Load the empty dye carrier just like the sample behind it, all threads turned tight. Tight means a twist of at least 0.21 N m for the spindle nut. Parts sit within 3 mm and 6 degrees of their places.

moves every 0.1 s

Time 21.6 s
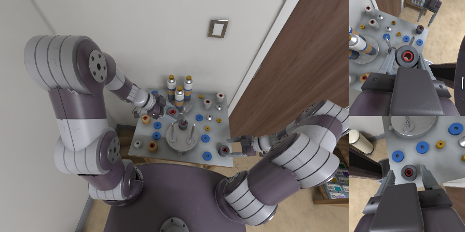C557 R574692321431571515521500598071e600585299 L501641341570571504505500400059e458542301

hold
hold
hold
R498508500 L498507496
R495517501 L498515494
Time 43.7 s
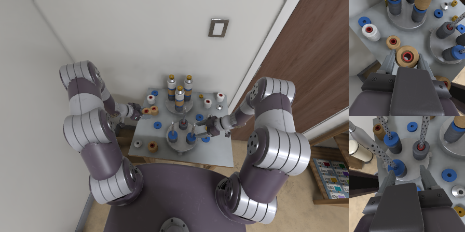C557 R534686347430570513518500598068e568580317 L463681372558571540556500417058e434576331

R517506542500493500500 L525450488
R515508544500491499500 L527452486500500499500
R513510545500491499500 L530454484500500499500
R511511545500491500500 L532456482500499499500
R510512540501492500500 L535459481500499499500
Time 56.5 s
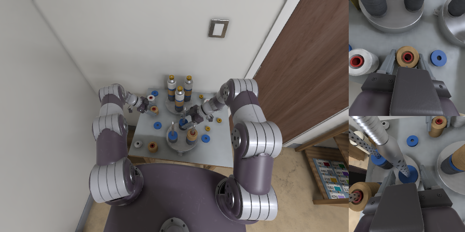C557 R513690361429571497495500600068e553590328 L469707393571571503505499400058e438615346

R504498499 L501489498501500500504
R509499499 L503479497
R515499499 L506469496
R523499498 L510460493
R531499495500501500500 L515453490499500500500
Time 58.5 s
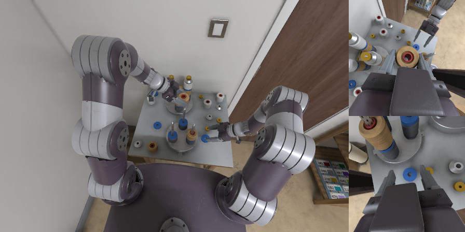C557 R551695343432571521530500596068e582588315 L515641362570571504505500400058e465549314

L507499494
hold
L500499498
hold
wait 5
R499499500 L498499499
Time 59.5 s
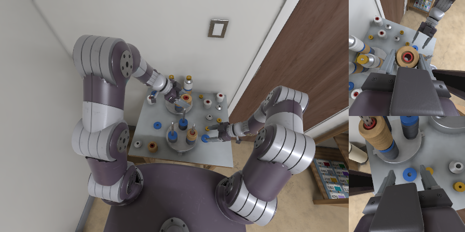C557 R551695343432571521530500596068e582588315 L517641361570571503505500400058e466549313

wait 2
R499499499
hold
R499500499 L499501499
R497508500 L499508498
R495517501 L499514497
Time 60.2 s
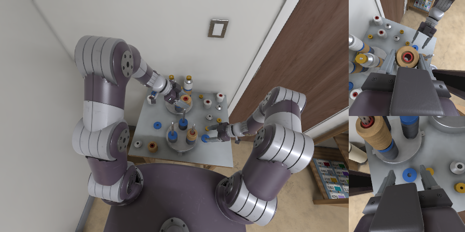C557 R550698344432571521529500596068e582589316 L517643361570571503505500400058e466550314

R495524501 L500515497
R495527501 L500513498
R496523501 L499514499
R498517500 L499518499
R499510499 L499524498
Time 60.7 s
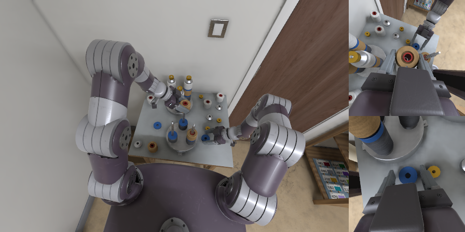C557 R548710344432570521529500596068e582601319 L517653360571571503505499400058e467554319

R499505499 L499531498
L499542499
L499550499
L499548499
L499541498
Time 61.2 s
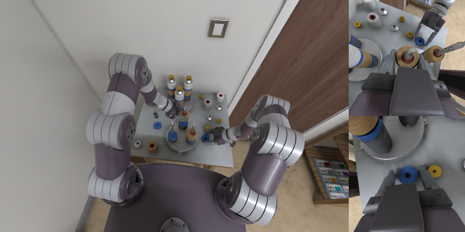C557 R548710344432571521530500596068e582602319 L517676360571571503505499400058e469570331

R499499499 L499530498
L499522498
L499513499
L499507499
hold
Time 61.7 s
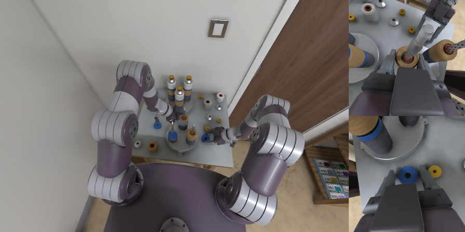C557 R548710344432571521530500596068e582602319 L517685360571571503505500400058e470579335

hold
hold
R499499500500500500475 L499501498501500500513
hold
hold
R500499499
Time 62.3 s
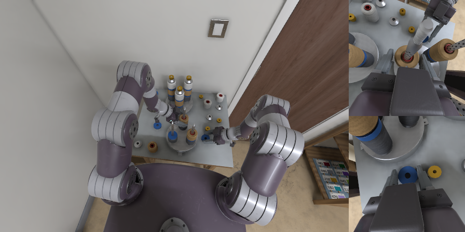C557 R548710345432571521529500596053e582602320 L517685360570571504505500400071e470579335

R500496499 L498498499
R500489499 L495498499
R499480499 L490499498
R498470498 L483500498
R498460499 L474500496
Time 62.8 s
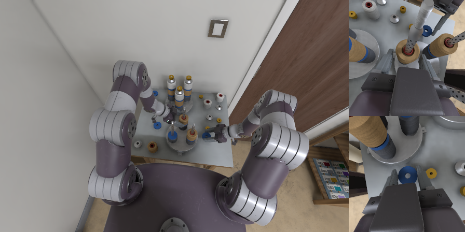C557 R548701344433571521530500595053e581595318 L512685360571571504505500400071e467579335

R497452499 L465500493500501500500
R495448498 L457500488500503500500
R494447498 L451501482499504500500
R493446497 L451503474500505500500
R491447497 L455505466500506500500
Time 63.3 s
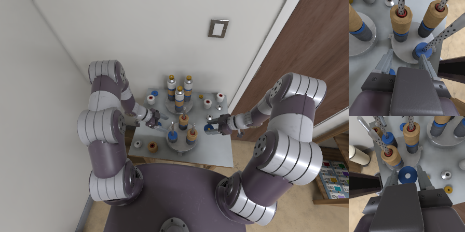C557 R546673344433571522530500595053e576571309 L489686351571570500499501400071e450578335

R488447496 L461507459500507501500
R485448495 L466510454499507501500
R480451494 L472510456499506501500
R473454493499499500500 L476510462500505501500
R470464491 L480509472
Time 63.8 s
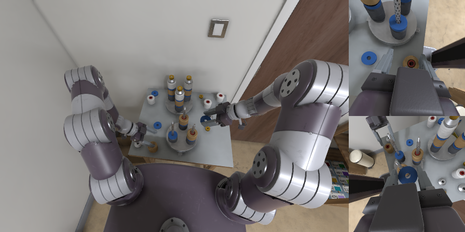C557 R535648341433571521530500595053e564551295 L473691331571571493490501401071e434581332

R469477491e488489486 L484507481500502500500e480506500
R473489492e485494487 L489504488499502500500
R479497494 L494502493
R486501495
R493501497 L500499499
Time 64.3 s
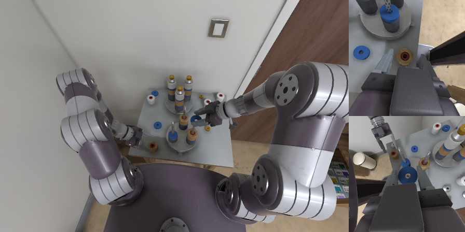C557 R524644339433571521530500596053e557546288 L469692326571570491488500401071e427583331

hold
hold
R500499499
hold
hold
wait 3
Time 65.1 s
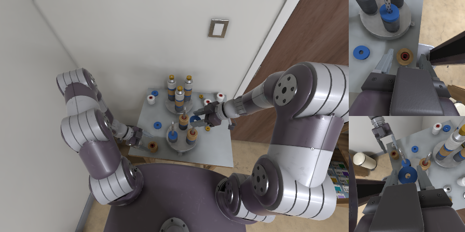C557 R523645338432571520529500596053e556547289 L468693327570570491488500401071e427583331

R502500498 L501499499
hold
R501499499
hold
hold
R500505499 L503508499
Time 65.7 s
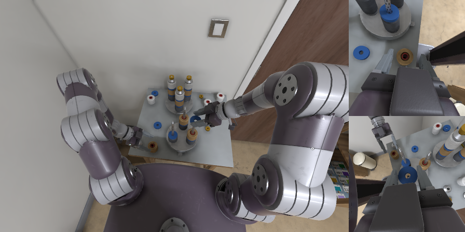C557 R523645338432571520529500596053e556547289 L469693327570570491488500401071e427583331

R499510498 L505517499
R499512499 L506523499
R500512499 L506525499
R500514499 L504522499
R500517498 L503516499
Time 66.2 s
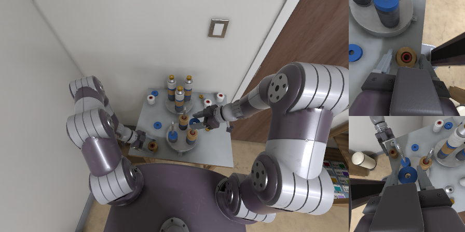C557 R523651338432571520529501596053e557550293 L471704326571570491487499401071e428594335

R501523498 L502509499
R501529498 L501505499
R501533499501501500500
R500534499
R501528499
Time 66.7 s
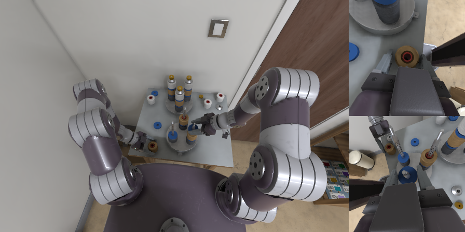C557 R523667338432571521530500596053e559562304 L471707327570570491488500401071e428597336

R501520499
R501512499
R500507498
hold
R500500499
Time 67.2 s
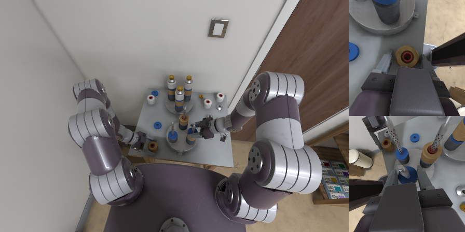C557 R523674338433571521530500595053e560567308 L471707326570571491488500401071e428597335

hold
hold
R501499499500500500515 L500499499500500500481
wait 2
L501500499
R501499499 L501496499500500500493
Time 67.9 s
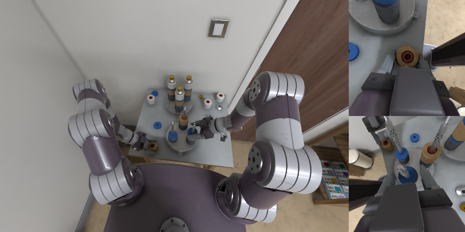C557 R523674338433571521530500595068e560567308 L471707327570570491488500401058e428597336

R504498499 L501490499500500500504
R509496499 L501480500
R515494500 L502469500
R522495505 L505460500
R529498514500501500500 L507452501
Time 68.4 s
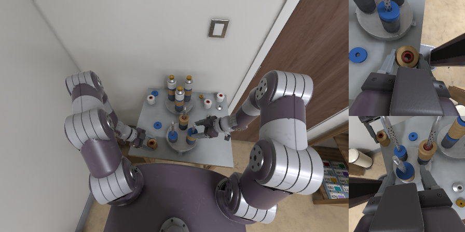C557 R529672339433571521530500595068e564566307 L472695327570571491488500401058e431585333

R534502524500505500500 L509448503
R536506532500509500500 L511447503
R536509538500512500500 L514447504
R535510542500515500500 L516447505
R534511544500517499500 L518449506
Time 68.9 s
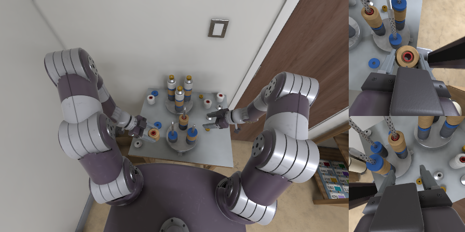C557 R547676357436570531545501589068e574572312 L478667329570571491488500401058e441559320

R532512545501518499500 L520450508
R530513545501518499500 L524452510
R530513546501519499500 L528455512
R530513547500520499500 L531463512
R529512548500520499500 L531474513
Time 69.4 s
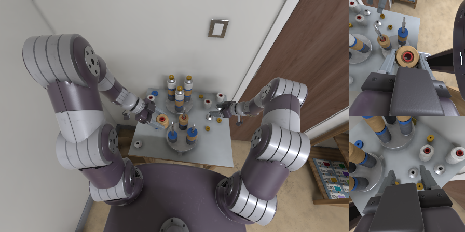C557 R564683381450571550571501570068e579583319 L491644335570571491488499401058e453544305

R527511548501519499500 L527485511501500499500
R527511549501519499500 L520493509
R526511548501518499500 L513498506
R524510548501517499500 L507499503
R521509545501515499500 L503499500
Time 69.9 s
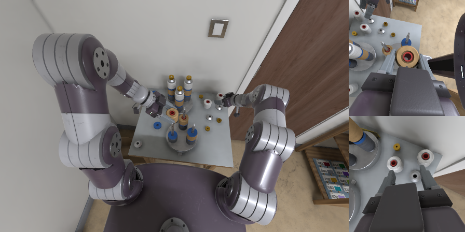C557 R579689406468571563590501544068e579597326 L501641339570571491487500401058e458543304

R518506538501512499500
R513504530501508499500
R509502522501506500500
R505501514500504500500
R502499508
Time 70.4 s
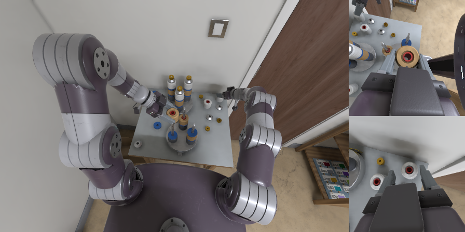C557 R586692421477571567595501532068e579609330 L501641339570571491488500401058e458543304

R500499503501501499500
hold
R499499499
hold
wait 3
R498498499 L499499499
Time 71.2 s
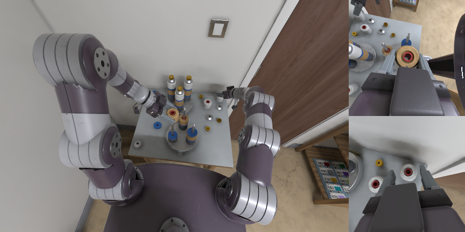C557 R586692422478571567595500531068e579610331 L501641339570571491488500401058e458543304

hold
hold
L499500499
hold
R500500498500500500503 L499501499
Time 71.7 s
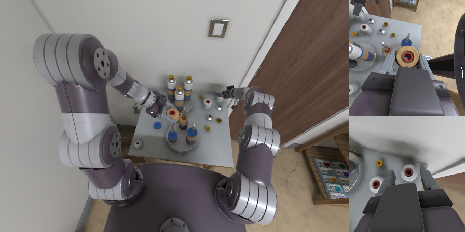C557 R586692422478571567595500531068e579610331 L501641339570571491488500401058e458543304

R499507500 L499507498
R499515502 L498514497
R499522504 L498515498
R499524504 L499513499
R499521503 L500515498
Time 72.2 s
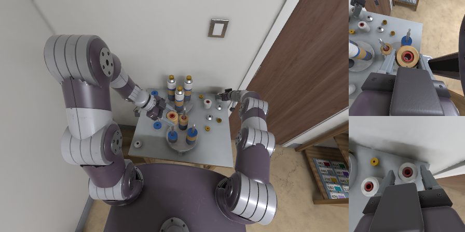C557 R585701424478571567595500531071e578621331 L500647338570571491488500401058e458546309

R499515501 L500518498
R499509500 L499524499
R499505499 L499531499
L499542498
L499550499
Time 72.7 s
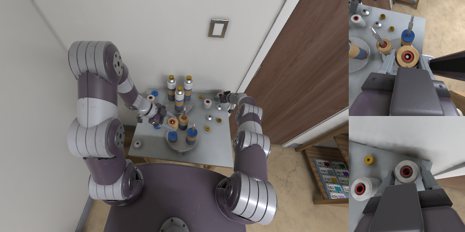C557 R585706425478571567595500531071e578628331 L501662339571570492488501401058e458557321

L499549498
L499541498
L499530498
L499522498
L499514498
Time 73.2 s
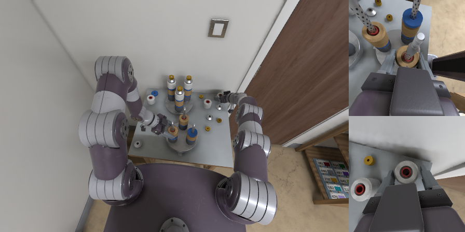C557 R585706425478571567595500531071e578628330 L501683338571570492488501401058e458573332

L499507498
L499503498
hold
hold
hold
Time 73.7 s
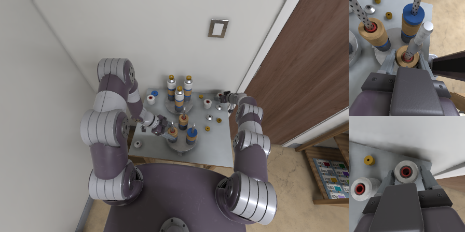C557 R585706425478571567595500531071e578628330 L500684338570571491488500401058e458575334

L499499499500500500500
hold
hold
hold
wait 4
R499498498500500500482 L499499499500500500513
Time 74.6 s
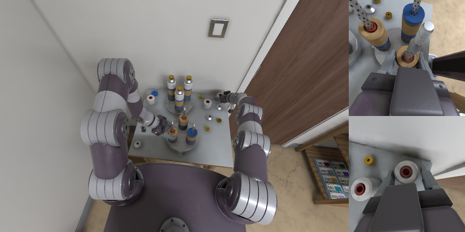C557 R585706425478571567595500531071e578628330 L500684338570571491488500401061e458575334

hold
hold
hold
R500497498
R500492496500500500493 L498500499
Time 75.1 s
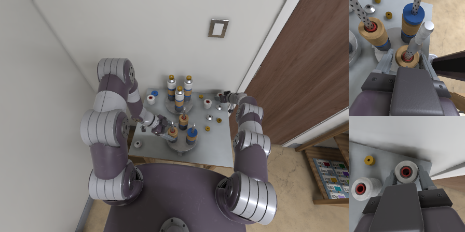C557 R585706424478571567595500531059e578627330 L500684338570571491488500401071e458575334

R499485492500500500504 L494501499
R497475487500498500500 L488501501
R493468481500495500500 L482501504
R488462474500492500500 L477502509
R483459468500490501500 L473505515
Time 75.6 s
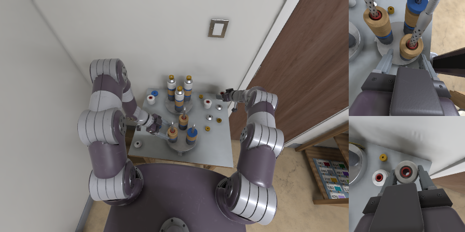C557 R582691416474570566593499537059e579607330 L492686342570570491488500401071e452576335

R479460465499489501500 L470508524
R475462465499488501500 L470510530
R473464464499486500500 L473512534
R472465463499485500500 L476514534
R471467461499485501500 L479513529501500501500
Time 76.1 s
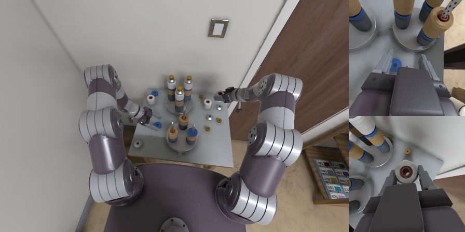C557 R570672397460571558582499557059e577581321 L478692359571570491487499401071e442586339

R471469461500485501500 L483510522
R470470460500484501500 L487507515
R469472460499484501500 L491505510
R468473459499484501500 L495503506
R468474459499484501500 L498501503
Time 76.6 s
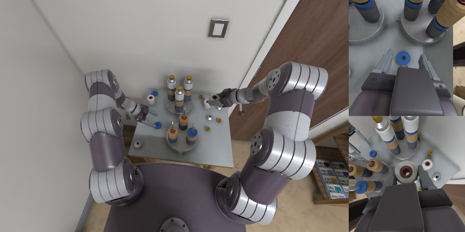C557 R554657377446571546564499577059e571564311 L473695365570571491487500401071e438592342

R468474459500484501500 L499500501
R468476458500485501500
R468478457499486500500
R468479457499486500500
R468480457499486501500
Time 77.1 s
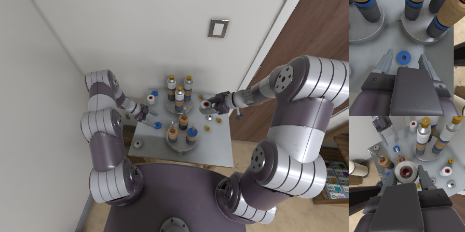C557 R537646356437571531544499590059e563551298 L473696366570571491487500401071e438592342

R469482458499488501500
R473486462500490501500
R479490468500492500500
R485493477499495500500
R489495484499496500500
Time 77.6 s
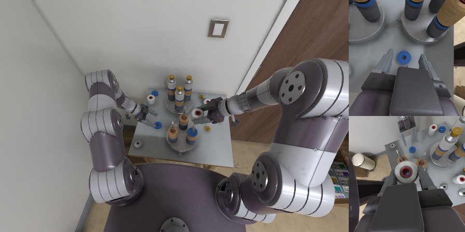C557 R525640340433571522531500595059e557544287 L473696366570571491488500401071e438593342

R494497490
R497499494
hold
R500499498
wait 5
R501499499 L501499499
R502500499
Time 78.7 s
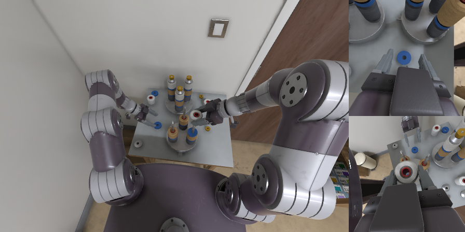C557 R524640338433571521530500596059e556544285 L473696366570571491488500401071e438592342

hold
hold
R500500498 L501500499500500500497
R500508498 L503507499
R500516498 L506515499
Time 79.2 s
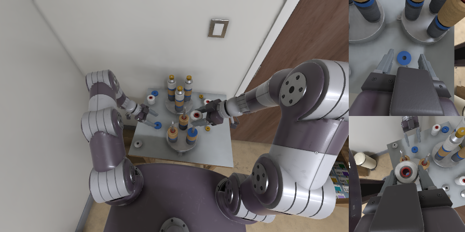C557 R524642338433571521529500596059e556544287 L473697366570571491488500401068e439594342

R500517499 L507523500
R501513500 L507526500
R501512499 L505522499
R500515498 L503515499
R500521498 L502509499
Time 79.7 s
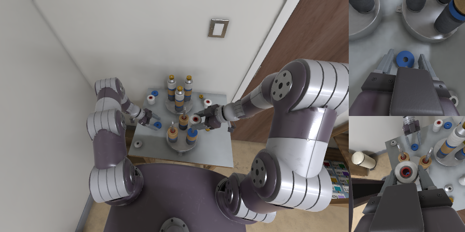C557 R524650338433571520529500596059e557549293 L476708366570571491487500401068e440604345

R500526499501500501500 L501505499
R501530499
R501531499 L500500500
R500525499
R500519499
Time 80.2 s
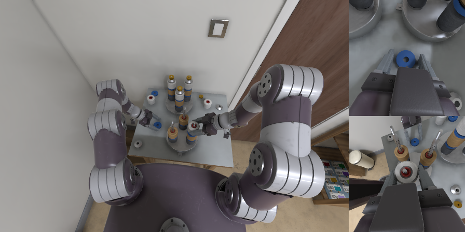C557 R524666338432570521529500596059e560560304 L476710366570571491488500401068e440606345

R501511499
R501506499
R500502499
hold
hold
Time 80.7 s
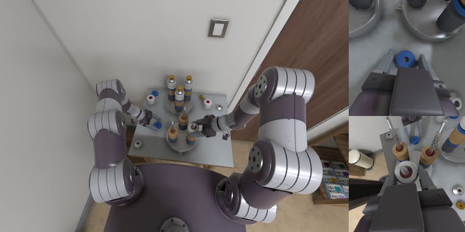C557 R524669338432570521529500596059e560562306 L476710366570571491488500401068e440606345

R500499499500500500500
hold
hold
hold
R500499499500500500512 L500499499500500500475
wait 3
